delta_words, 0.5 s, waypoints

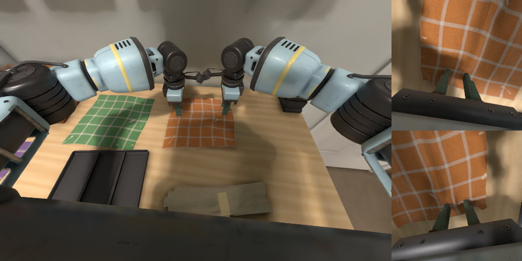R 116 405 394, 0 100 0, 4 0 100, 32. L -68 415 395, 0 100 -1, -3 -1 -100, 32. Base. Head 5 55. Camera 429, 0 82 57, 100 0 0

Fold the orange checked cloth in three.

R left 2 down 8 near 2 ccw 1 L down 1 tipaway 0 B499500500
